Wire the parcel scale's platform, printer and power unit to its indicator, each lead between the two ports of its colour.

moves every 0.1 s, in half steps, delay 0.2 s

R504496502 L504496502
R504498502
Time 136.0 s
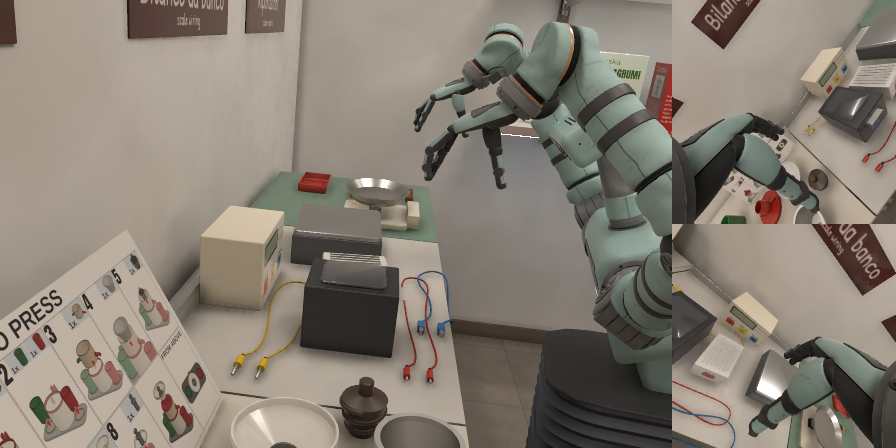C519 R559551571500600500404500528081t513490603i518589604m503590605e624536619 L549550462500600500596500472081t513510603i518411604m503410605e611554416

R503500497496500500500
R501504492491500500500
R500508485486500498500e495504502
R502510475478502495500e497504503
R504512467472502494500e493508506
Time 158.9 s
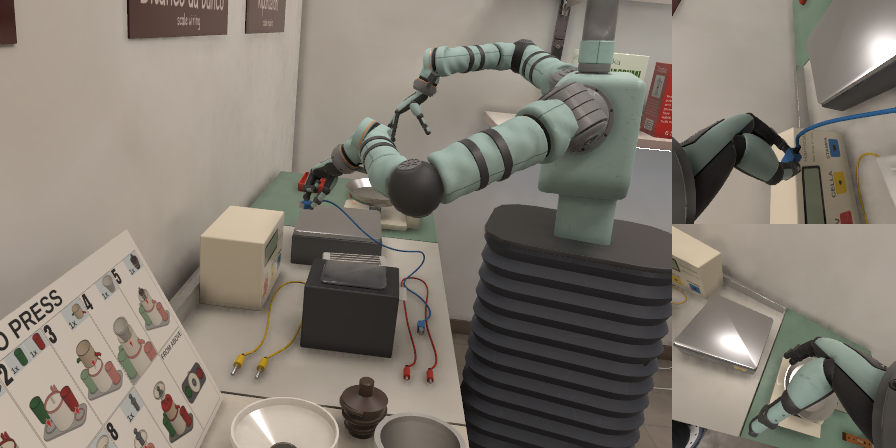C519 R554569659521593470411531535081t513490603i518589604m503590605e634514697 L493597571461589478559506419006t512474604i514448605m506462553e538562489

L493502501
hold
hold
hold
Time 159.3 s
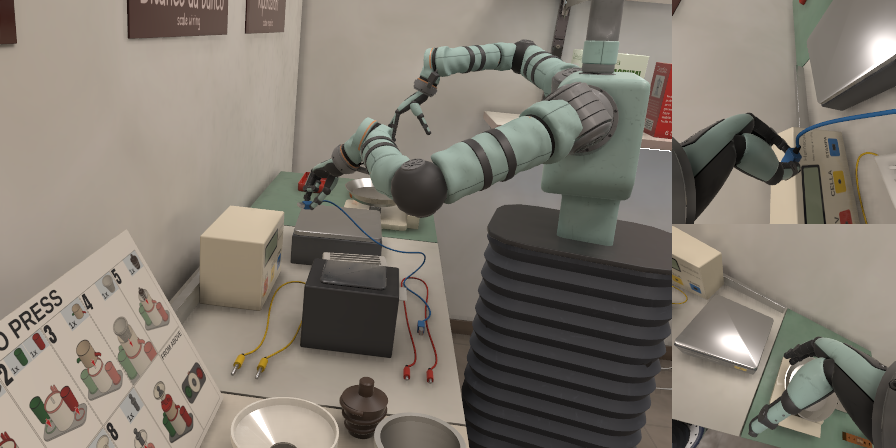C519 R554570659521593470412531535081t513490603i518589604m503590605e633514697 L492597571461589478559506419006t512474604i514448605m506462553e538562489

L505508502496510498500
L501524507493520495500
L500534511491526491500
L501540513489530491500
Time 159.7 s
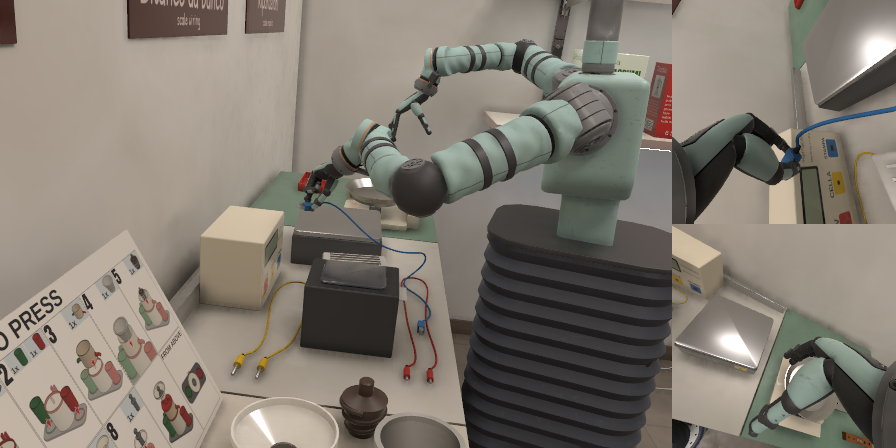C519 R554569659521593470411531535081t513490603i518589604m503590605e633514697 L493599572461589479554504416006t512474604i514448605m506462553e538562489

L501542513490532493500t502489497i501512496
L503540512490532493500
L503538512489532491500t503486496i502514495
L502538514489532491500t503484495i503516494
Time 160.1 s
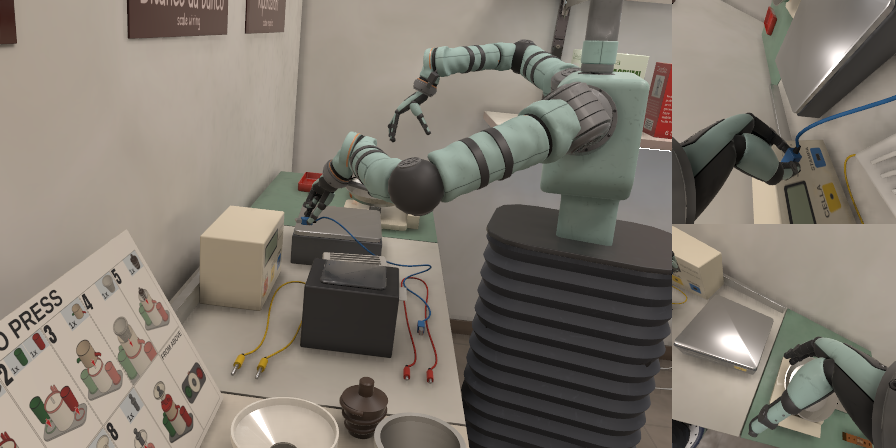C519 R554570659521593470411531535081t513490603i518589604m503590605e633514697 L492608575461590480534493406006t512474604i513449605m506462553e538562491

L502540514489530491500t502482493i503519492
L501538512489530491500t502480492i503521491
L501534512490528493500t503478491i505523490
L500530509492524494500t502485495i503517494
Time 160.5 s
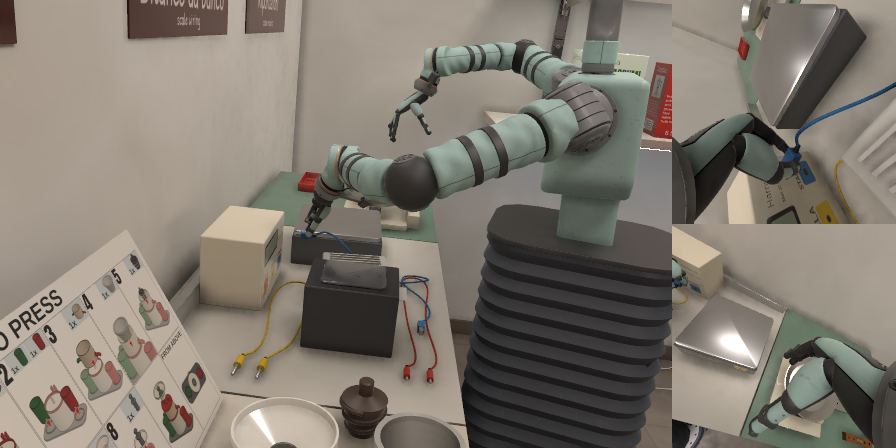C519 R554570659521593470411531535081t513490603i518589604m503590605e633514697 L493618578463591481509483402005t513473604i513449605m506462553e536562496

L501522507493520495500t502492498i499511496
L503514503495514496500
L504506502
L502502501500502500500t501490497
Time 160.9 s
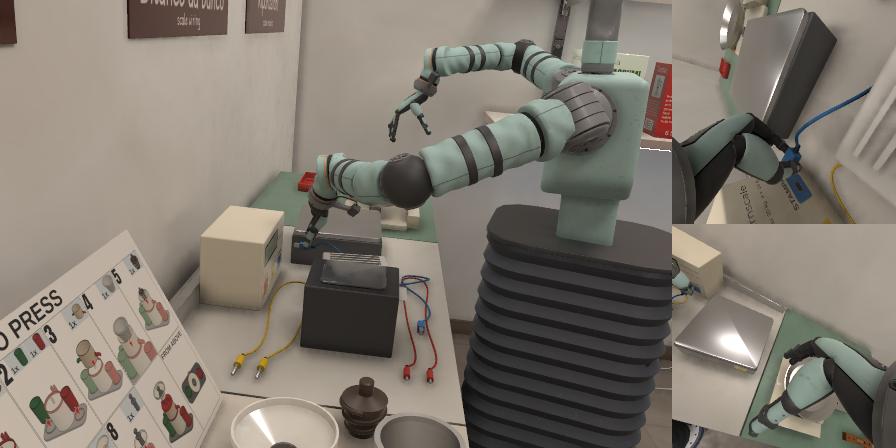C519 R554570659521593470411531535081t513490603i518589604m503590605e633514697 L493625580464592482491477403006t513473604i513448605m506462553e535563501

hold
hold
hold
L492510492503504499500
L484522486506508496500
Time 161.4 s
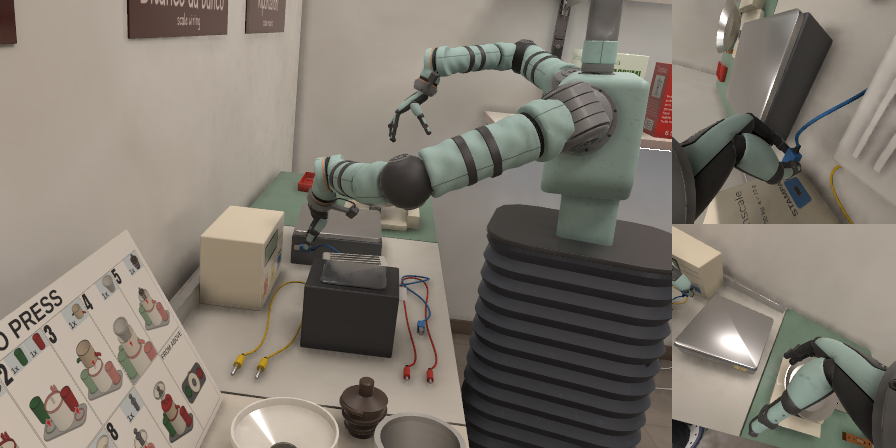C519 R554570659521593470411531535081t513490603i518589604m503590605e633514697 L493626581464592482489477403006t513474604i513449605m506462553e535564503

L480524485508508497500
L480522485507506499500
L484518486
L487514490
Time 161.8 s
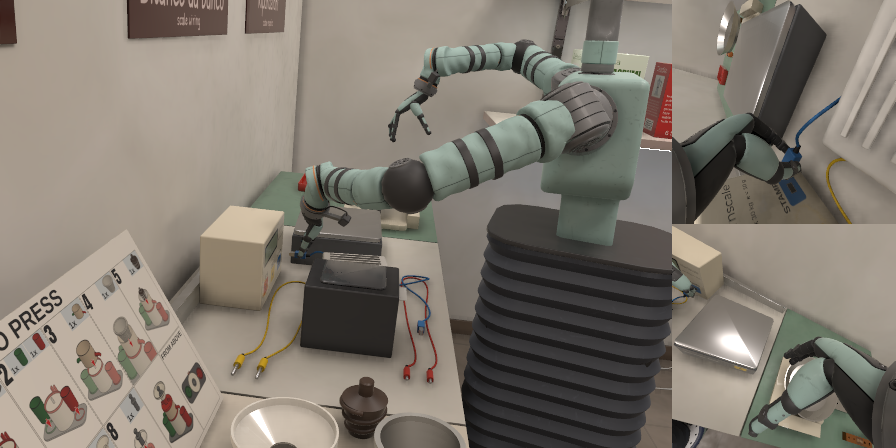C519 R554570659521593470411531535081t513490603i518589604m503590605e633514697 L489630579465593487485480403006t513474604i513449605m506462553e536566503

L493506495
hold
hold
L498496499
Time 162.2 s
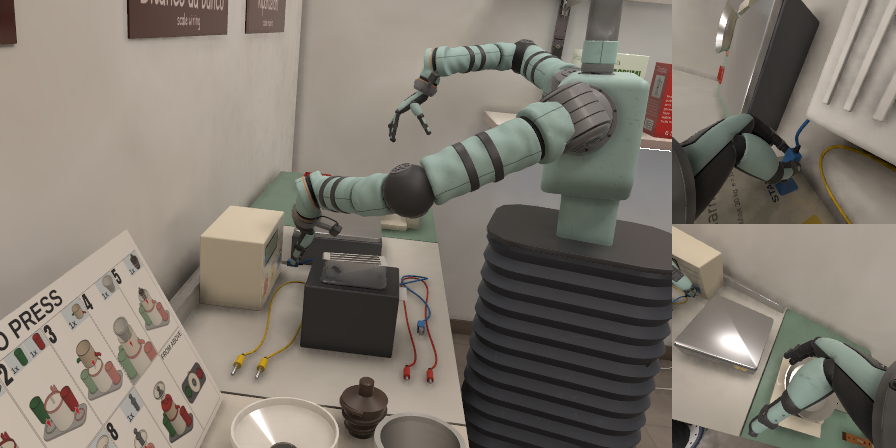C519 R554570659521593470411531535081t513490603i518589604m503590605e633514697 L486634577466593488483482403006t513474604i513449605m506462553e537568504

L494496499
L494496499
L494498499t500490497
L494498499
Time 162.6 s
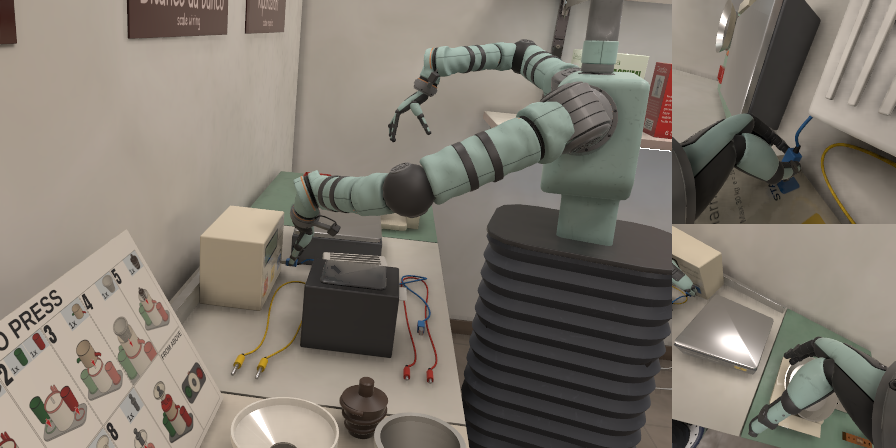C519 R554570659521593470411531535081t513490603i518589604m503590605e633514697 L485634577466593489483482403006t513474604i513449605m506462553e537568505

L494496499
L494496499t499487496i502513496
Lt499485495i502515495
Lt499482493i503517493
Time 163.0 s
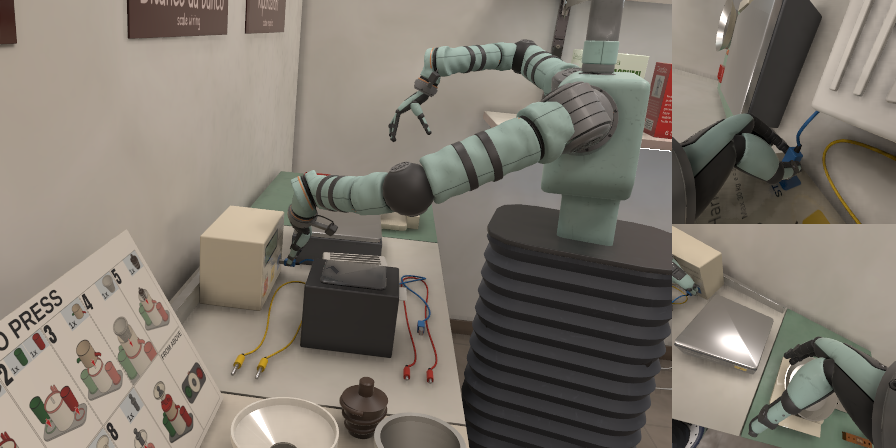C519 R554569659521593470411531535081t513490603i518589604m503590605e633514697 L484634577466593488483482403006t514474604i513449605m506462553e537568506

Lt499480493i503519492
Lt500475489i505524488
L491498500t500474488i504525487
L487498501t500473488
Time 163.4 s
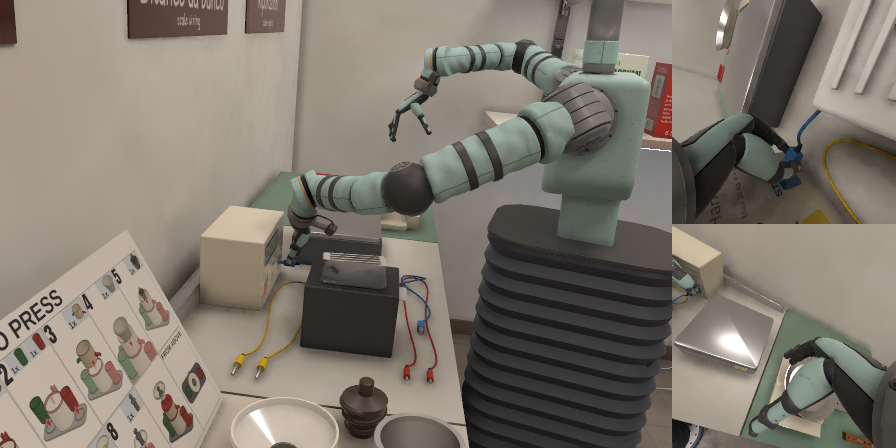C519 R554570659521593470411531535081t513490603i518589604m503590605e633514697 L484634577466593488483482403005t514474604i513450605m506462553e537568506

hold
L489498500
hold
hold
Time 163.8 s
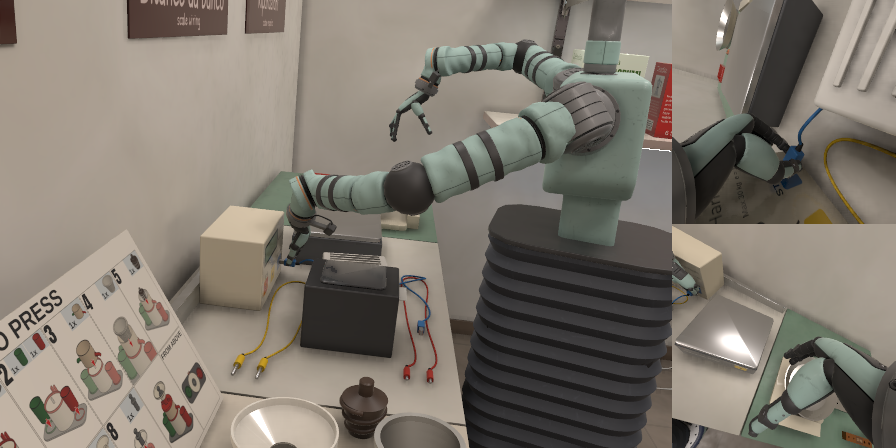C519 R555569659520593470411531535081t513490603i518589604m503590605e633514697 L483634577466593488483482403005t516474604i515450605m506462553e537568507

L500498500
L509496500
L519488502
L528478506
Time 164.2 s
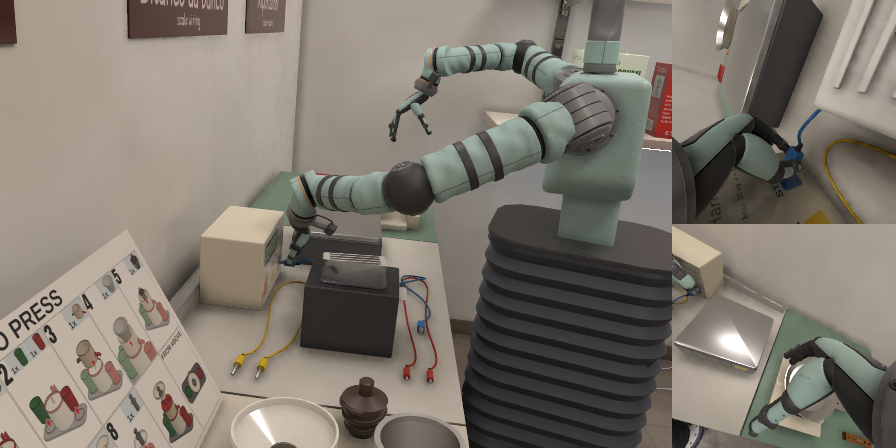C519 R554570659521593470411531535081t513490603i518589604m503590605e632514697 L484634578465593488483482403005t514473604i514450605m506462553e537568507

L531470509t503476490i503522489
L527466512t506474489i503525488
L521472512t508477491i503522490
L514478508t509480493i502519492
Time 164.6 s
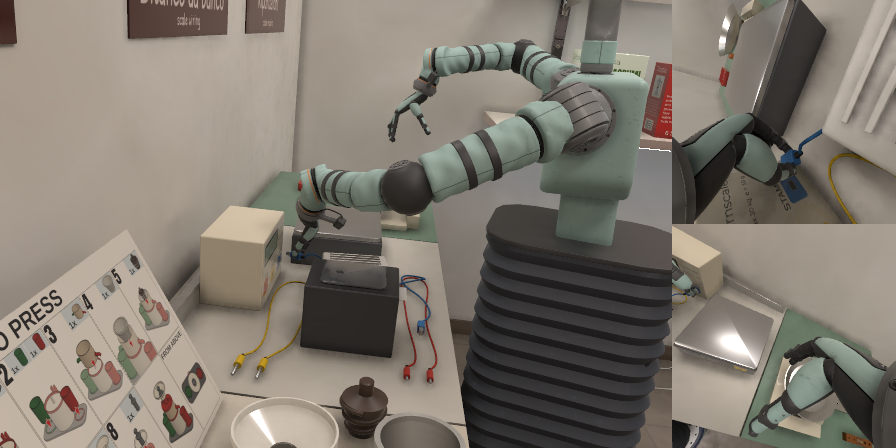C519 R554570659521593470411531535081t513490603i518589604m503590605e633514697 L489629580465593488483482403004t506472603i514450605m506462553e536566503

L508486506t509488496i501512495
Lt508489497i500511496
L502496501
hold
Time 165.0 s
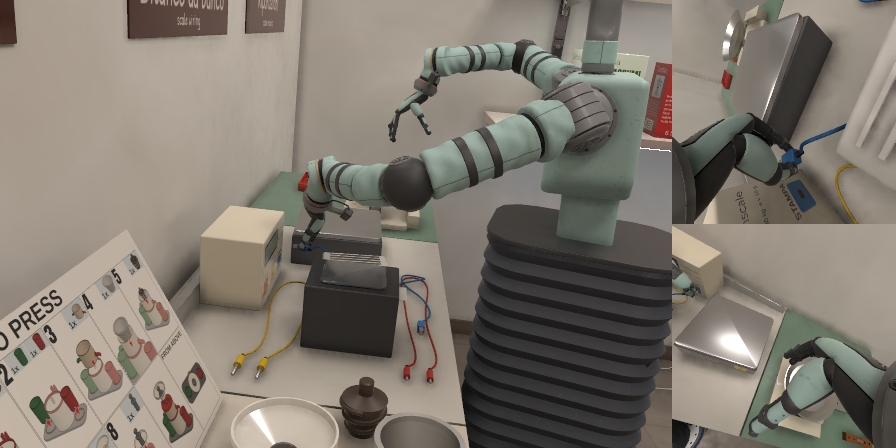C519 R554570659521593470411531535081t513490603i518589604m503590605e633514697 L491626582465593488484482403005t509473604i516449605m506462553e536564503

hold
hold
hold
R501498498 L496510489503496499500
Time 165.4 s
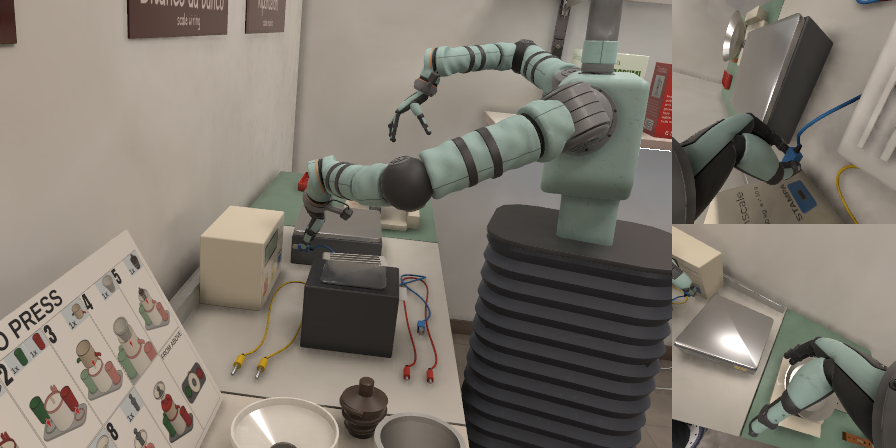C519 R554570659521593470411531535081t513490603i518589604m503590605e633514697 L491626582465593488483482403006t513474604i513449605m506462553e535564503

L488522482505492498500t500489497i502511496
L486526478505490498500
L485524480505492498500
L485518485i502510497
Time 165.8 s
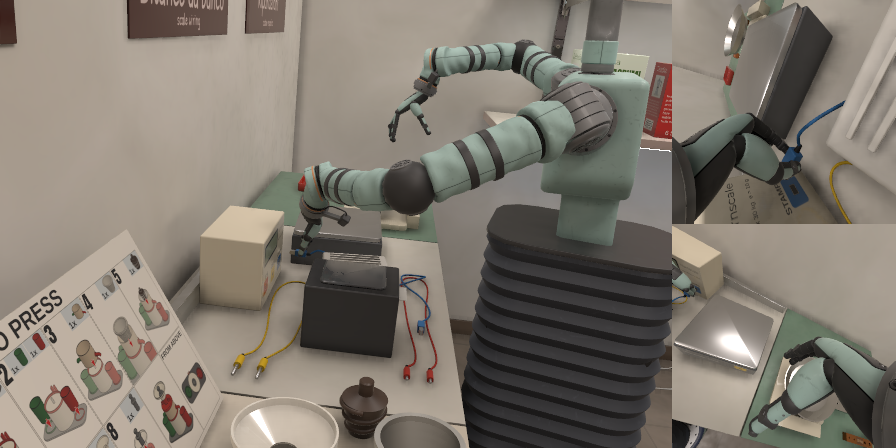C519 R554570659521593470411531535081t513490603i518589604m503590605e633514697 L490629579467594489487484402006t513474604i513449605m506462553e536566502

L488512488
L492504492t501489497
hold
hold
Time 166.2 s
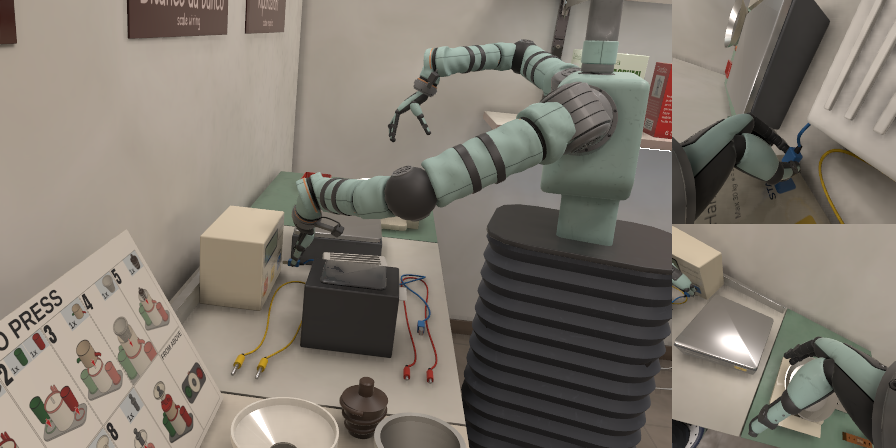C519 R554570659521593470411531535081t513490603i518589604m503590605e633514697 L486634577468594490489486402006t513473604i514449605m506462553e538568502

L503498499
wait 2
L499496497504498500500
L495494498508498501500
L494494499
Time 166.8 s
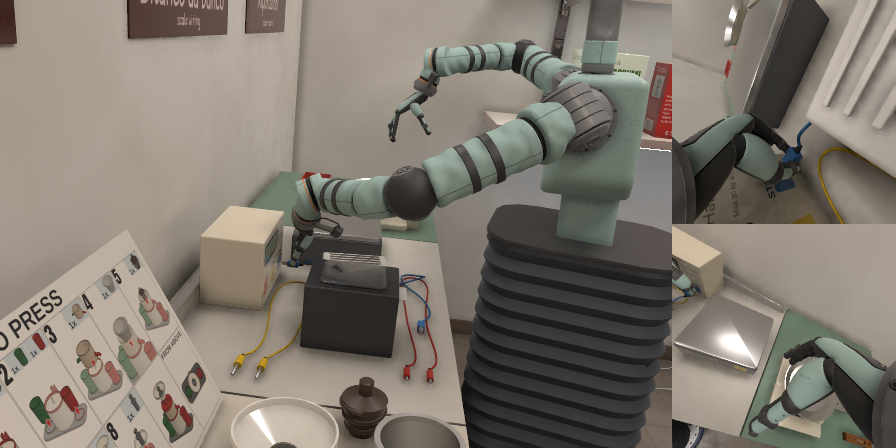C519 R554570659521593470411531535081t513490603i518589604m503590605e633514697 L486634576468594490489486402006t513473604i514448606m506462553e538568502

L494496499
L494496499
L493496501
hold
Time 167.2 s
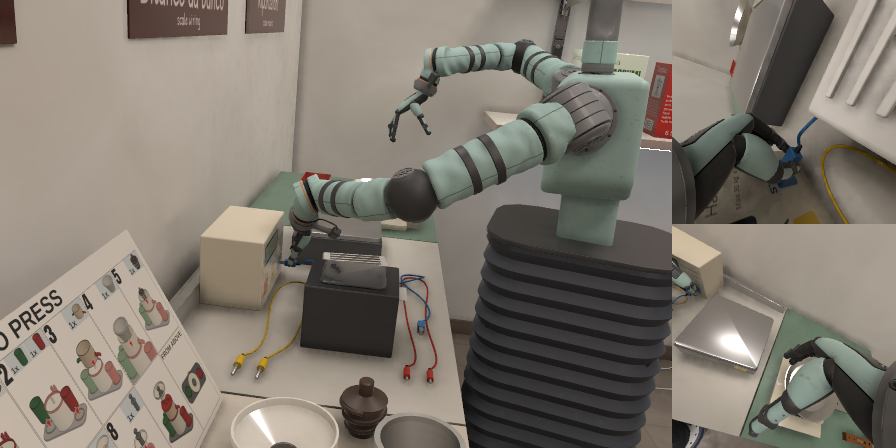C519 R554570659521593470411531535081t513490603i518589604m503590605e633514697 L484634576468594493490489401006t513473604i514448606m506462553e538569502

hold
Lt501488496i501513495
L499498497t501485495i502516494
Lt501483494i502518493
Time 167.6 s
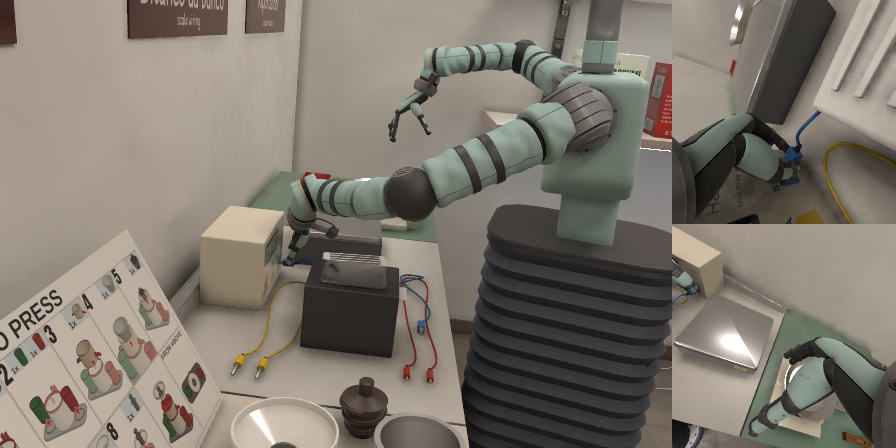C519 R554570659521593470411531535081t513490603i518589604m503590605e633514697 L483634577468594493490489401006t513473604i514448606m506462553e538569503

Lt502478491i504522490
L496498498t503473488i505527487
L494498499
L492496499i505527486
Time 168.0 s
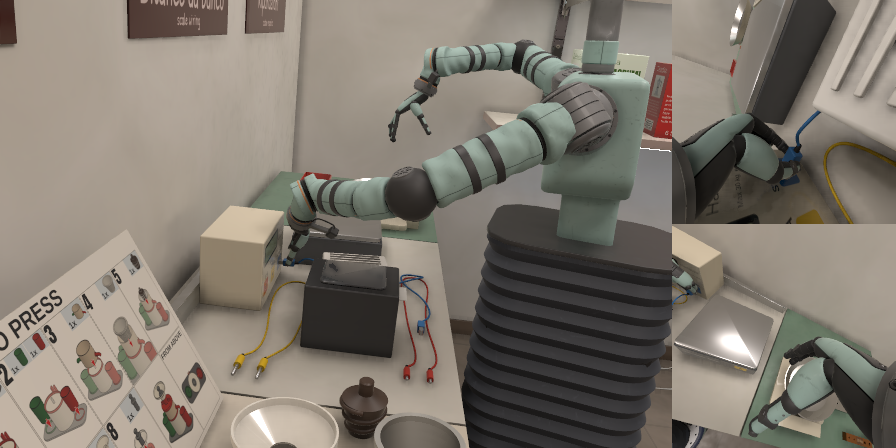C519 R554570659521593470411531535081t513490603i518589604m503590605e633514697 L483634577468594493490490401005t513473604i513449605m506462553e538569503

L491498496t501474488i505527486
L489498495
L488498497
hold
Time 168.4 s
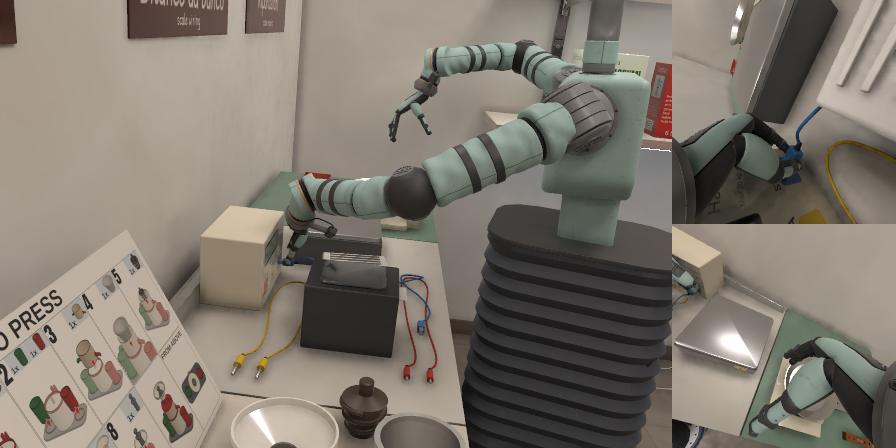C519 R554570659521593470411531535081t513490603i518589604m503590605e633514697 L483634577468594493490490401004t515472604i514449605m506462553e538569504

L493498495
hold
hold
L499498497t499486495i502515494
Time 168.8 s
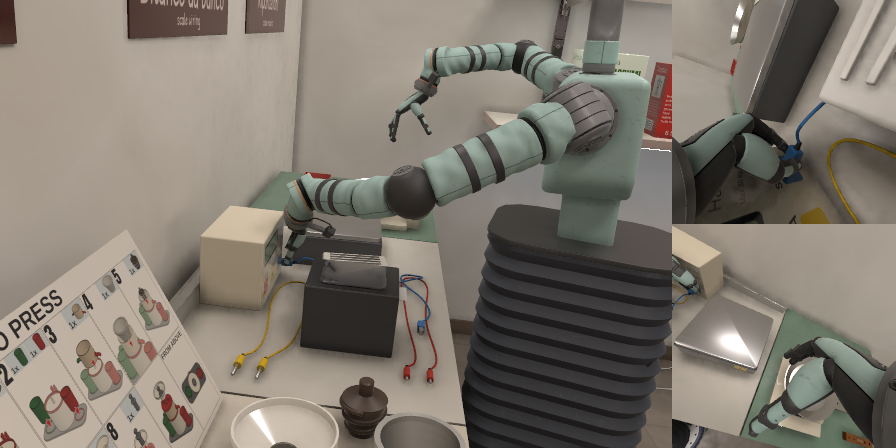C519 R554570659521593470411531535081t513490603i518589604m503590605e633514697 L482634577468594493490490401004t516472604i514449605m506462553e537569505

L502496501t500501500i500501500
Li500499500
L503498497502502501500t500501500i500498500
L510498493505512498500t500501500i500498500
L516500489510524493500t499502500i500498500
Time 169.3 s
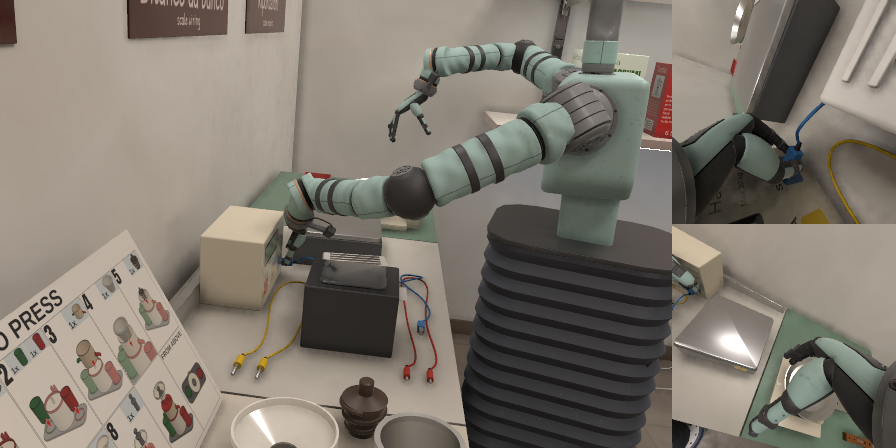C519 R554570659521593470411531535081t513490603i518589604m503590605e633514697 L482633578468594493490490401007t516474604i513448606m506462553e537569505

L520500489512530492500t499504500i500496500m500501504
L519498491513530495500t498504500m500500505
L512498492508518497500t498503500m500500505
L504498495503506499500m500500505
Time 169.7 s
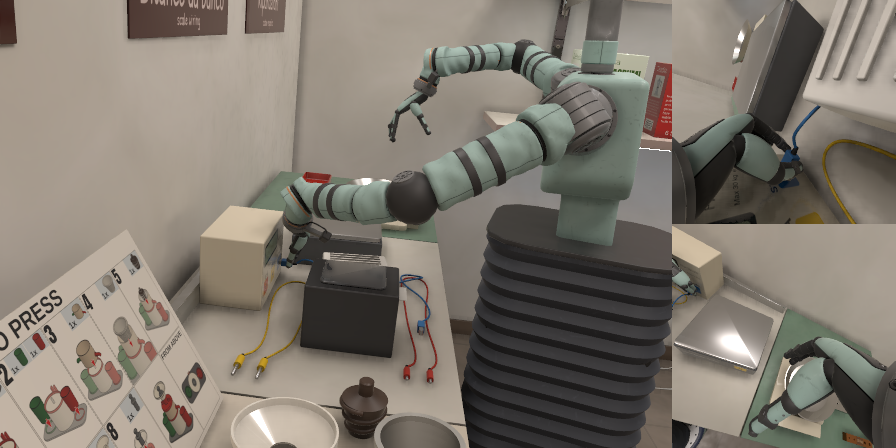C519 R554570659521593470411531535081t513490603i518589604m503590605e633514697 L484634576471596504475497403010t515476604i513445606m506462553e539571503

L503498499m500500503
hold
Lt499500501m500500502
hold
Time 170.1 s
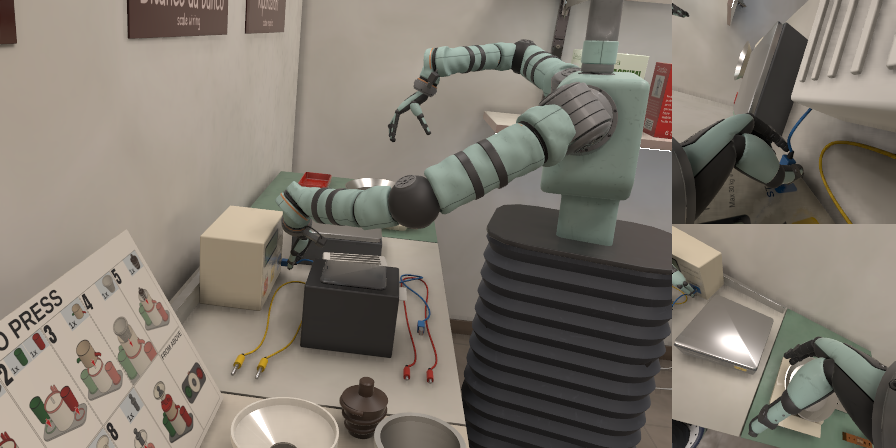C519 R554570659521593470411531535081t513490603i518589604m503590605e633514697 L486634576473596510467501406014t514479604i513442606m506463559e540572503

Lt499496500i500506500m500501502
Lt500494500
Lt500494500i500506500
Lt500495500i500506500
Lt500495500i501506500
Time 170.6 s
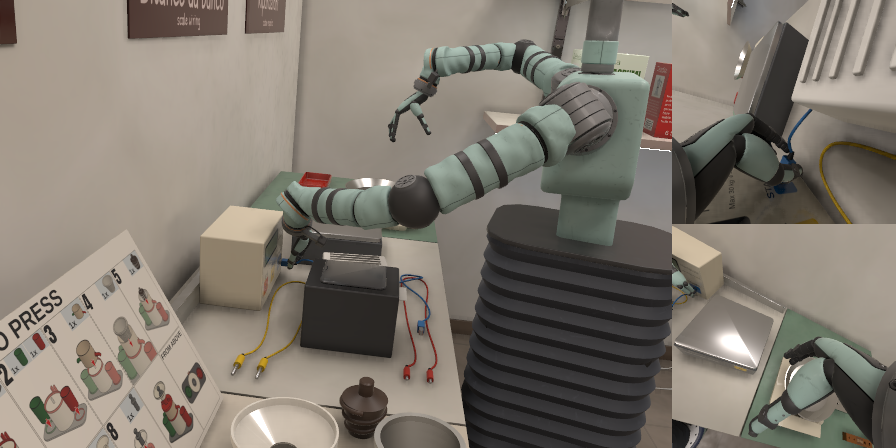C519 R554570659521593470411531535081t513490603i518589604m503590605e633514697 L486634576473596510467500406011t513478605i513444606m506463561e540572503

Li500501500
Lt500492498i501508497
Lt501487495i502513494m500500497
L501496498
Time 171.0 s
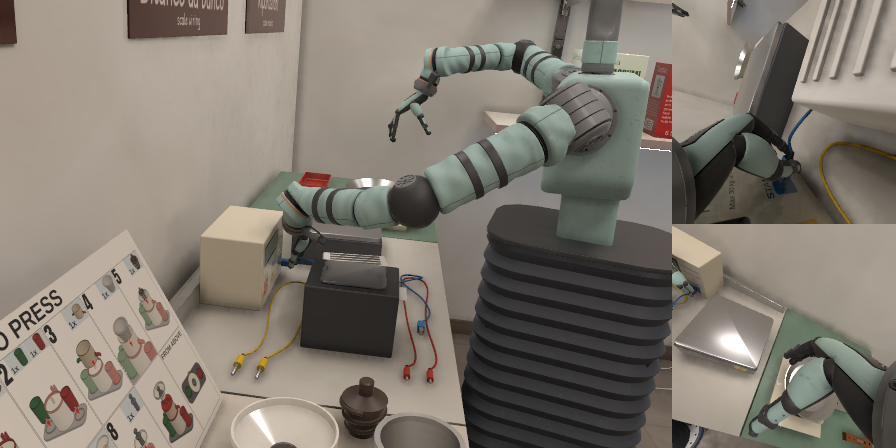C519 R554570659521593470411531535081t513490603i518589604m503590605e633514697 L486634576473596510467500406003t513472605i513450606m506464562e540572503

L499496497t501487495i503514495
L496496498i502513496m500500497
L495496498t501486495i502515495
L495496498t501484494i502517493m500500497
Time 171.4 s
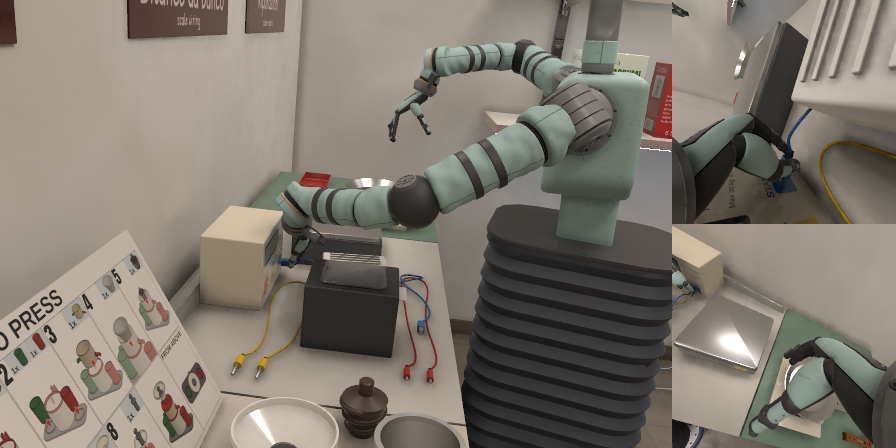C519 R554570659521593470411531535081t513490603i518589604m503590605e633514697 L486634576473596510467500406001t513471604i514451605m506463559e540572503

Lt501481493i503520492m500500497
L495498498t501479492i504522490
Lt501477490i504525488m500500498
Lt501475488i504527486m500500498
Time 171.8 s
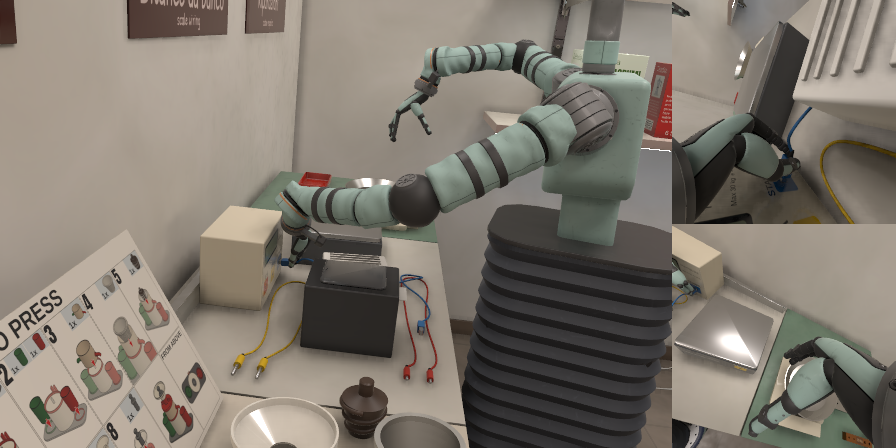C519 R554570659521593470411531535081t513490603i518589604m503590605e633514697 L485634576473596510467501406000t514470604i514451606m506463556e539572504

Lm500499498
L491498496i505527486
L486498496
L483496495
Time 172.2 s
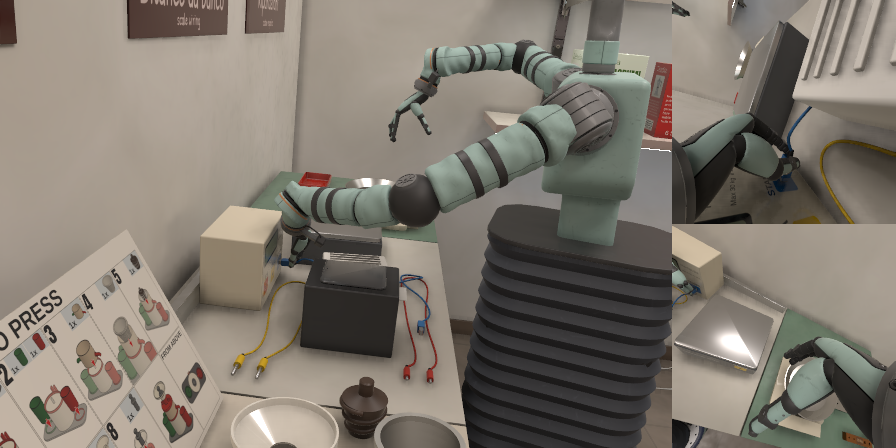C519 R554570659521593470411531535081t513490603i518589604m503590605e633514697 L485634576473596510467501406000t515469604i514450606m506463554e539572504

L481496494
hold
hold
hold
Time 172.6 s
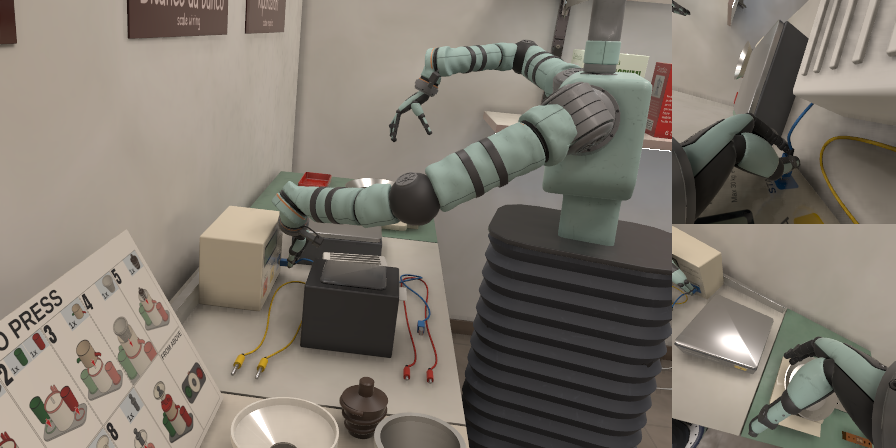C519 R555570659520593470411531535081t513490603i518589604m503590605e633514697 L484634575473596510466501406000t516468604i514450606m506462553e539572506

hold
L491496500
L493496501t500477489i504526487
L501496503t499486494i502517492m500501503
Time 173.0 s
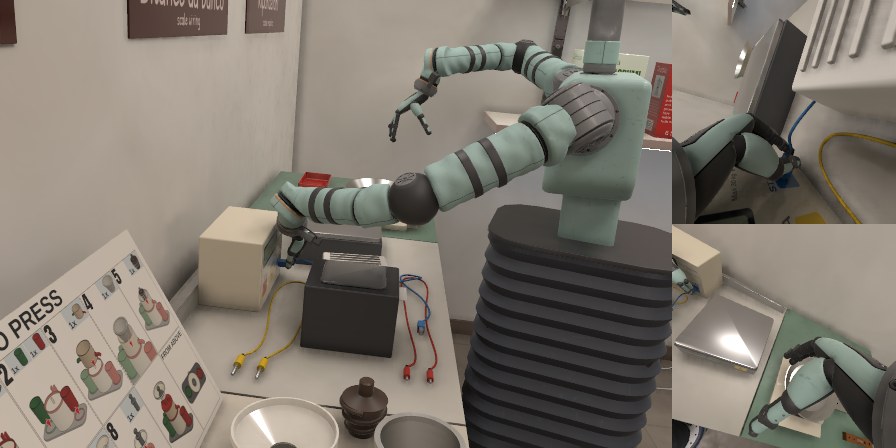C519 R554570659521593470411531535081t513490603i518589604m503590605e632514697 L484634575473596510466501406000t516469604i514450606m506462553e539572506

L505496502t497501499i499501498m500500505
L505496502t497509501i498492500m500501505
L505494502t497509500i498490500m500501506
L506484501t497509500i498489501
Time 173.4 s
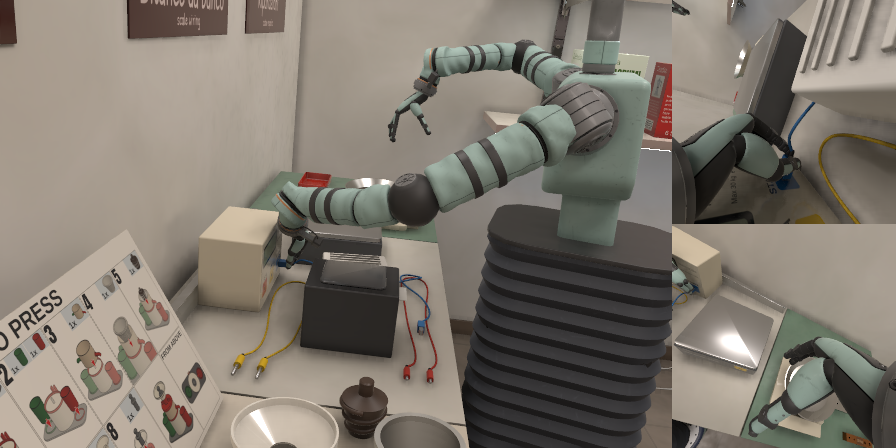C519 R554570659521593470411531535081t513490603i518589604m503590605e632514697 L484634575473596510467500406002t515471604i514451605m506463555e539572505

L510474498t499505500i500495500e494486484
L512462497t500501500i500499500m499500502
L510448498
L505434498i500501500m500499501
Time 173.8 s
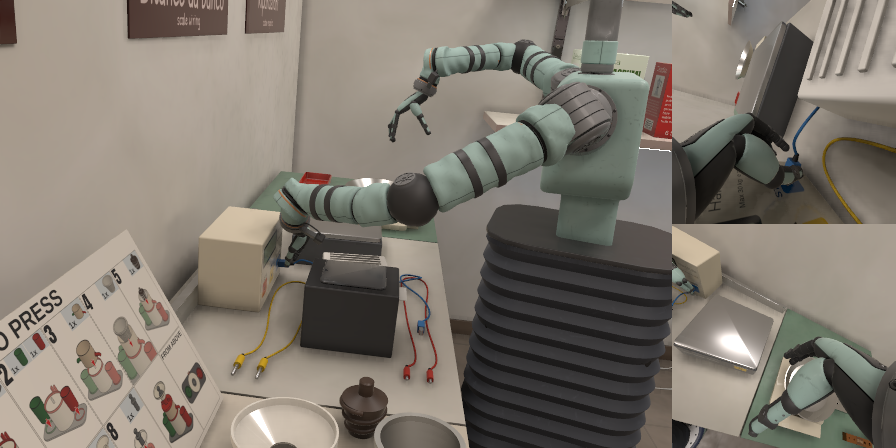C519 R554570659521593470411531535081t513490603i518589604m503590605e633514697 L485632575473596510467500406016t512481604i512441605m506464561e539570502

L503424499
L503416499
L503416499
L503424499
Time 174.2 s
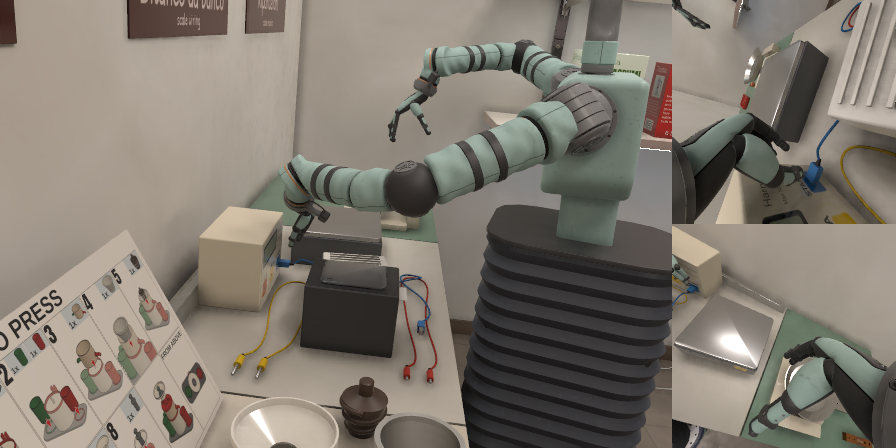C519 R554570659521593470411531535081t513490603i518589604m503590605e633514697 L486618575472596510467500406015t512480604i513441605m505464562e537564497

L501434498
L501446498
L503460499
L503480499
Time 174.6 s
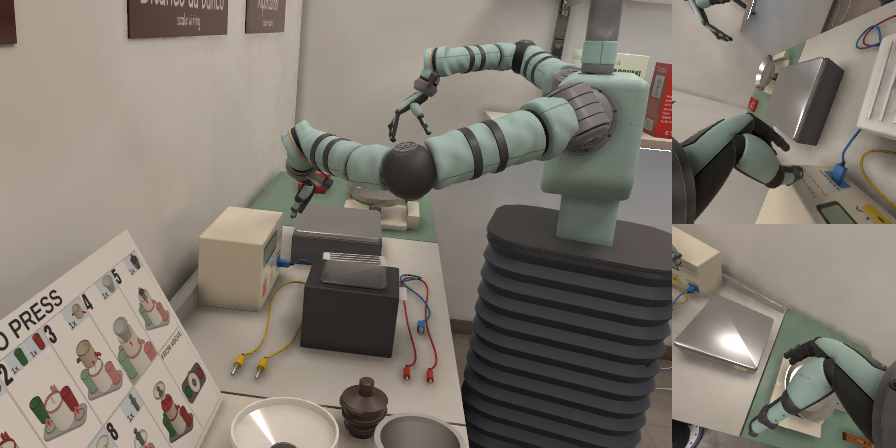C519 R554570659521593470411531535081t513490603i518589604m503590605e633514697 L486602575472596510467500406015t512480604i513442605m506463562e534556493

hold
hold
hold
B496503507
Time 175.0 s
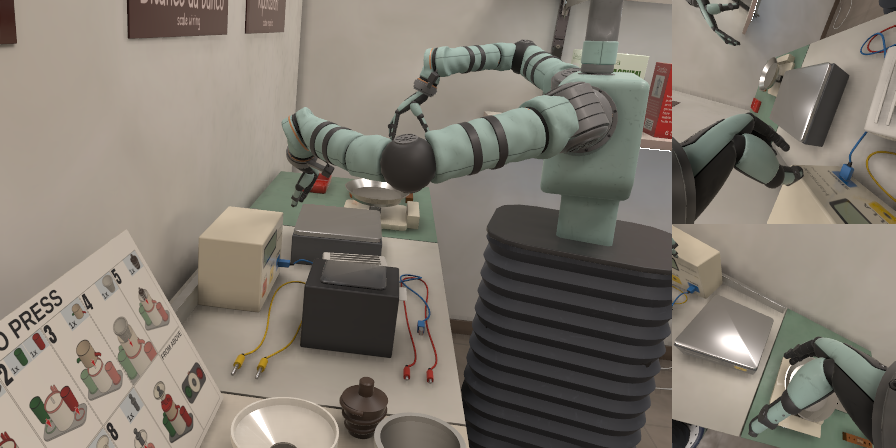C519 R554570659521593470411531535081t513490603i518589604m503590605e633514697 L486597575473596510467500406015t512480604i513442605m506463562e534553493

B488510521
B478517538
B470522551
B465525558
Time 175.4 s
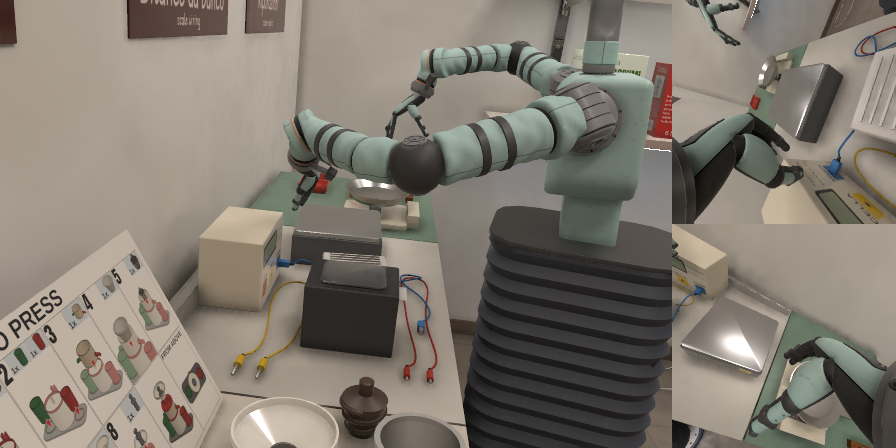C519 R552571655522593470411531532081t513490603i518589604m503590605e631514695 L487597570473596508470500405015t512480604i513442605m506463562e537553487

B465526559
B470523552
B478517539
B488509522
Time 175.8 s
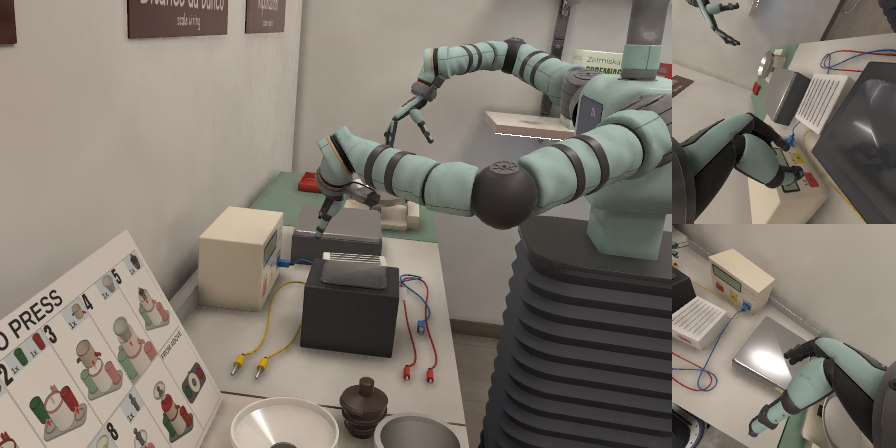C519 R550569618526593476406531515081t513490603i518589604m503590605e619514677 L502597522471596504488501401015t512480604i513442605m506463562e562553456

hold
hold
hold
hold
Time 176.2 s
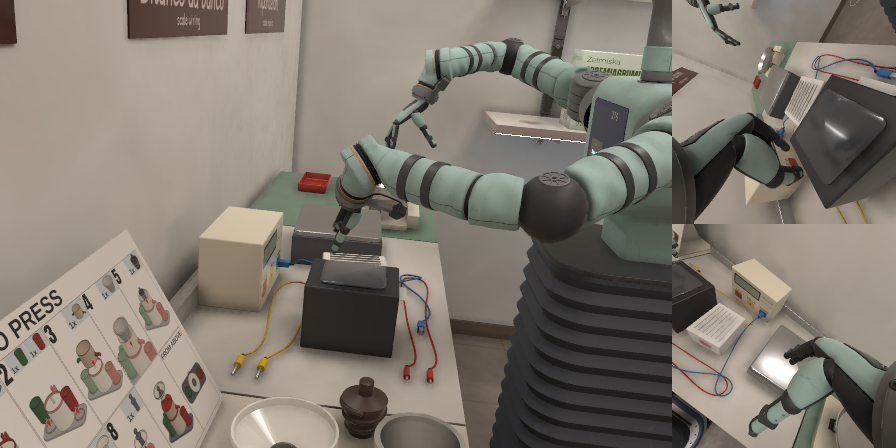C519 R549570610528593477405531509081t513490603i518589604m503590605e614515669 L507597511471596502494501400015t512480604i513442605m506463562e574554445

hold
hold
hold
L499498502
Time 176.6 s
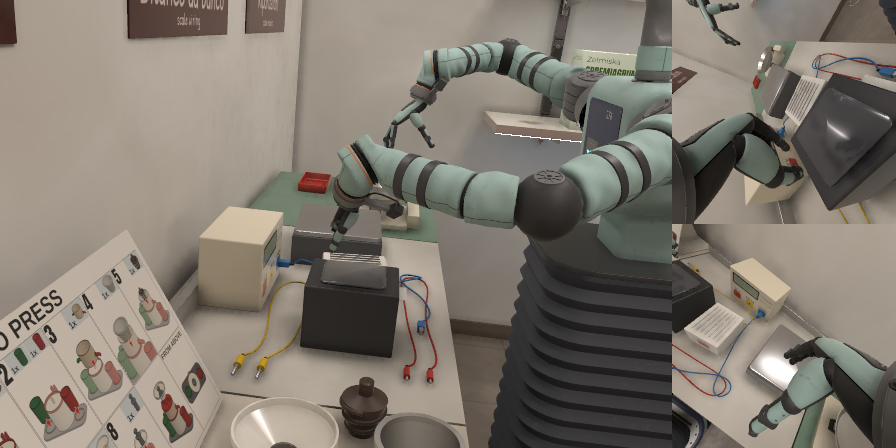C519 R549570610528593477405531509081t513490603i518589604m503590605e614514669 L507597511471596502494500400015t512480604i513442605m506463562e575553445

hold
hold
L524500506502488501500t500498500i500502500
L544502513503476503500t501493499i501506499
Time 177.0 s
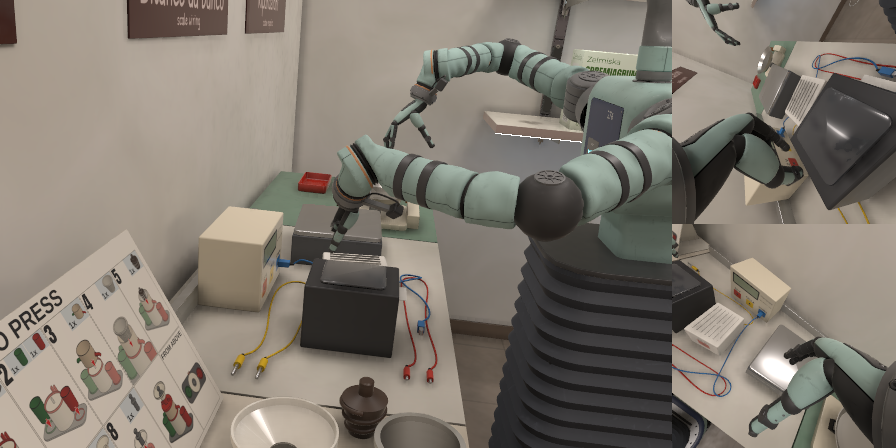C519 R549570610528593477405531509081t513490603i518589604m503590605e614514669 L506597511471596502494500400015t512480604i513442605m506463562e574554445

L556504516503470503500t500498500i500502500
L561506520505466504500t500496499i500504499
L564508524505464502500t501488496i502512496m500500498
L563508526505464502500t500499500i500501500m499500500
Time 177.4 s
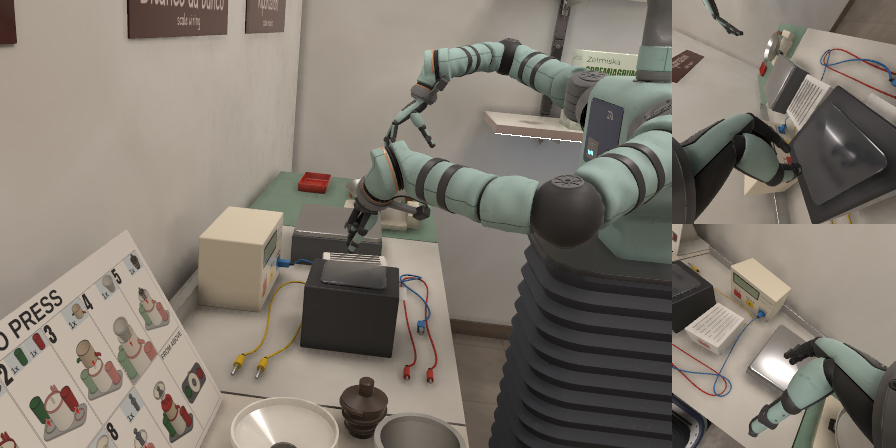C519 R549570610528593477405531509081t513490603i518589604m503590605e614514669 L516598514469595498513502401010t513476604i513445605m506463562e579553439

L563508526505464504500t501491498i501508498m500500499
L564506524505464504500t499506502i498493502m500500501
L565506522507464503500
L564506524507464503500i499494502
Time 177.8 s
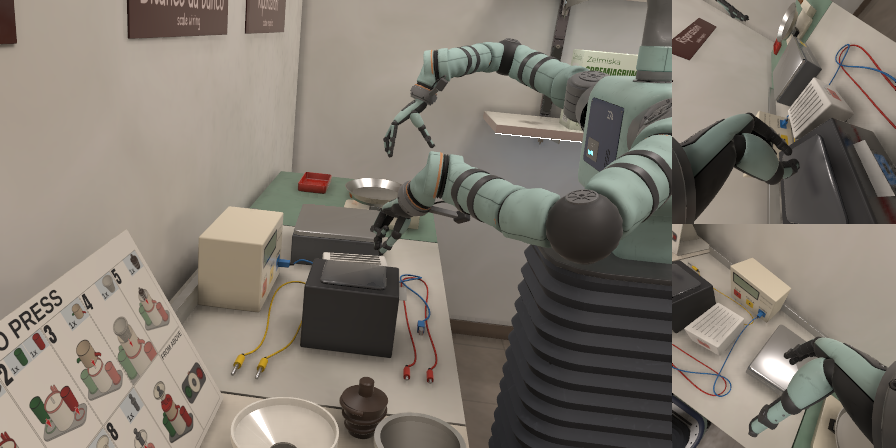C519 R549570610528593477405531509081t513490603i518589604m503590605e614514669 L530600520467594493539506408000t513470603i514451603m505463561e584557435

L562506523505462504500
L560506522505462504500
L554508522505464504500
L548510519505464504500
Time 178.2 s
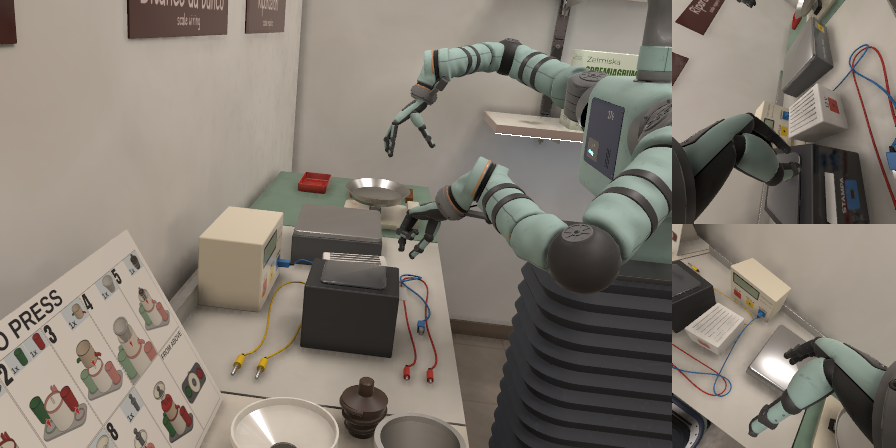C519 R549570610528593477405531509081t513490603i518589604m503590605e614514669 L544602525467594488563512423008t512475604i513446605m505463562e587569439

L544514515505462504500
L540522513505462504500
L536536512503464503500
L530550511503464503500
